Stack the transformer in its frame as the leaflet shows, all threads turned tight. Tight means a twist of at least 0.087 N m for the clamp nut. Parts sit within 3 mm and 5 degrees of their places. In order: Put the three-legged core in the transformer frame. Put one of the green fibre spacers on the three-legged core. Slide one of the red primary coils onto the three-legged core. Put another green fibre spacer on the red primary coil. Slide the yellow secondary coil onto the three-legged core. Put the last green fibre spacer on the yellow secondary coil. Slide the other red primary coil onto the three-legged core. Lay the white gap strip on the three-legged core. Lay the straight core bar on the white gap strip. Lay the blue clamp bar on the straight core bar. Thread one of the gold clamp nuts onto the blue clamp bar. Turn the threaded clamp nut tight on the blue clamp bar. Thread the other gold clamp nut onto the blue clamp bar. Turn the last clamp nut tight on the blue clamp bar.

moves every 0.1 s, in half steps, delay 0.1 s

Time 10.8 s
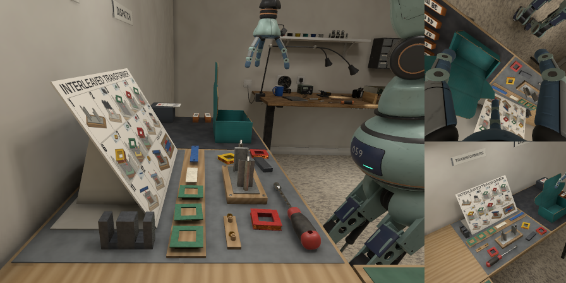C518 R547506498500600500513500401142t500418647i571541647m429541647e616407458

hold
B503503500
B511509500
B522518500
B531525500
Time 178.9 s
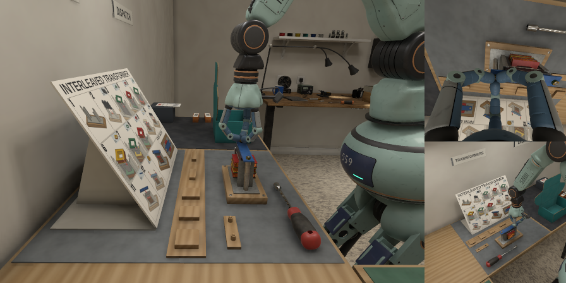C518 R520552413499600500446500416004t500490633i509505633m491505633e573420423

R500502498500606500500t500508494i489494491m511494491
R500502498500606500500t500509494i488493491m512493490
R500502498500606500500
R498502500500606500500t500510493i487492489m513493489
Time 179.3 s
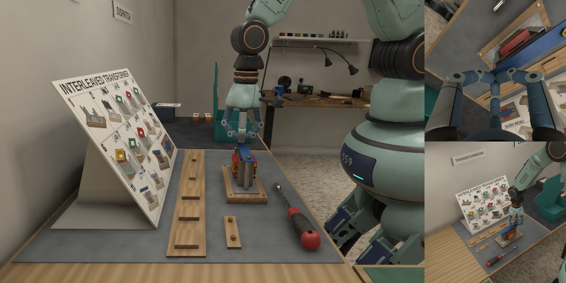C518 R520552413500600501404500470004t500490633i509505633m491505633e573420423

R498502500500606500500i486492489m514492488
R499502498500606500500
R499502498500606500500t500511492i485491488m515492487
R498502500500606502500t500512491i485491487m516491486
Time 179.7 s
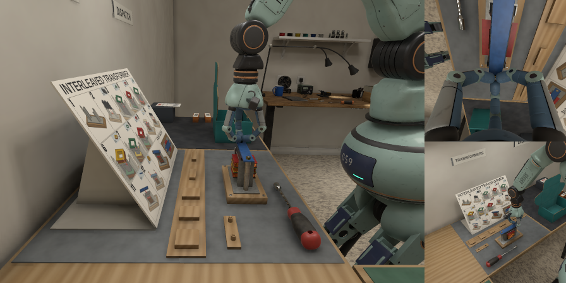C518 R520552413501600501417500555004t500490633i509505633m491505633e572421423

R498502500500608502500i484491486m517491485
R498502500500606500500
R498502500500606500500t500513490i483490485m518490484
R498502500500606500500i482489484m518490483
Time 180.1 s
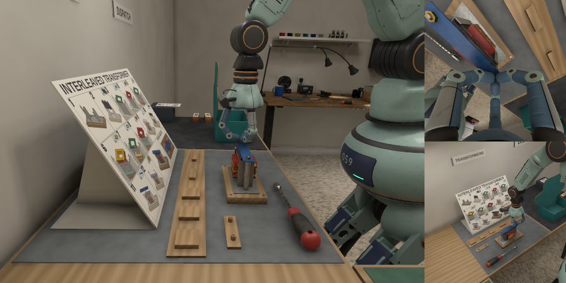C518 R520552413500600500483500599004t500490633i509505633m491505633e572420423

R498502500500604500500t500514489i482489483m519490482
R498502500500606500500
R498502500500606500500t500515488i480488482m520489481
R498502500500604500500
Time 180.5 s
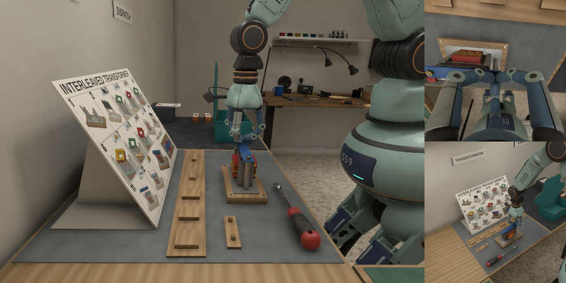C518 R520552413500600500549500587004t500490633i509505633m491505633e572421423

R500502500502588500500
R500502500502564500500
R500502500500536500500
hold
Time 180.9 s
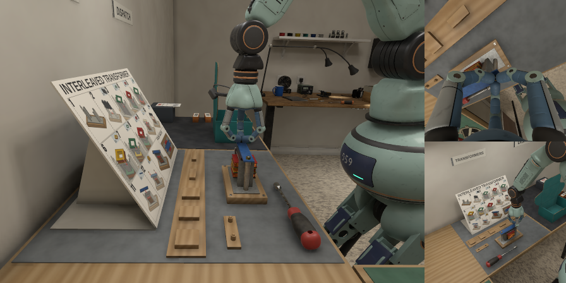C518 R520552413500600500589500546004t500490633i509505633m491505633e572420423

hold
Rt500512491i485491487m516491486
R500500500500496500500t500504497i494496496m506497496
R500502500500494500500t500499500i501500500m499500500
R500502500500490500500t500497500i503502500m497502500
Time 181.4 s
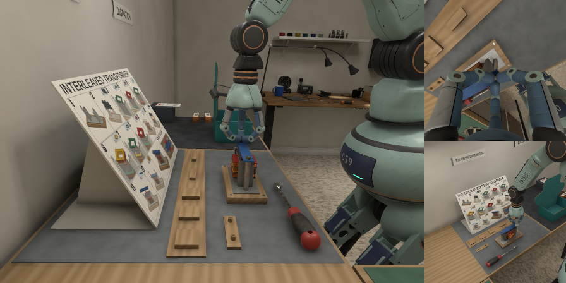C518 R520552413500600500590500544004t500490633i509505633m491505633e573420423

R500502500500474500500t500495500i504502500m496502500
R500500500500454500500t500496500m496502500
R500500500500426500500t500498500i501501500m498501500
R500500500500404500500
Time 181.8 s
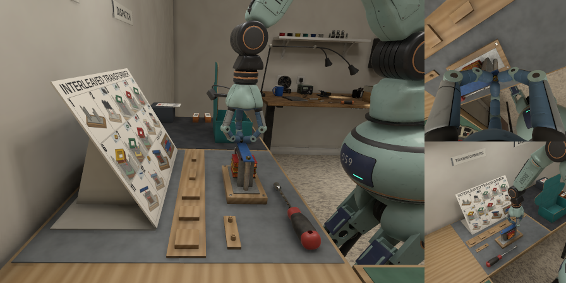C518 R520553413500600500579500561012t500486633i512507633m488507633e572421423

R500500500500396500500
R500500500500394500500
R500500500500396500500
R500500500500396500500
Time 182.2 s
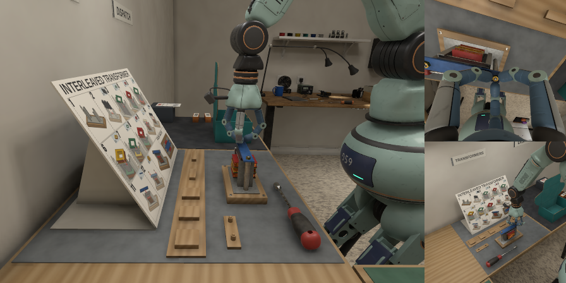C518 R520553413500600500516500599013t500486633i513507633m487507633e572421423

R500500500500394500500
R500500500500394500500
R498500500500394500500
R498500500500394500500
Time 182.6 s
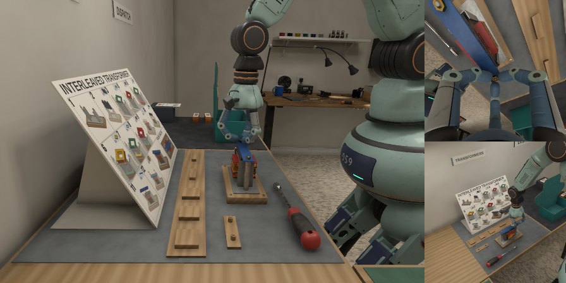C518 R520553413500600500433500574013t500486633i513507633m487507633e572420423

R500500500500394498500
R502500500500394498500
R500500500500394500500
R500500500500394500500
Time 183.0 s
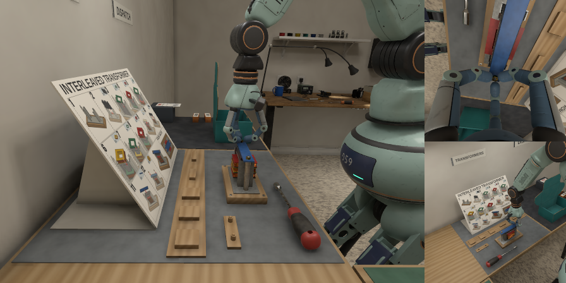C518 R520553413500600500400500504013t500486633i513507633m487507633e572420423

R500500500500394500500
R500500500500396500500
R500500500500394500500
R500500500500394500500
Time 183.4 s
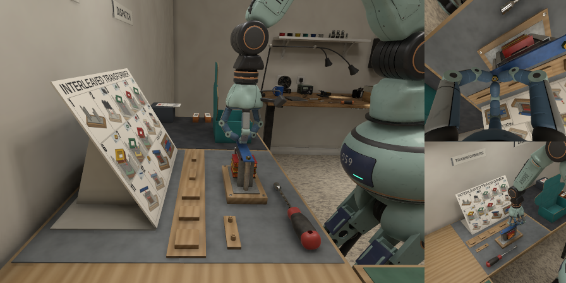C518 R520553413500600500427500432013t500486633i513507633m487507633e573420423

R500500500500394500500
R500500500500394500500
R500500500500394500500
R500500502500392500500
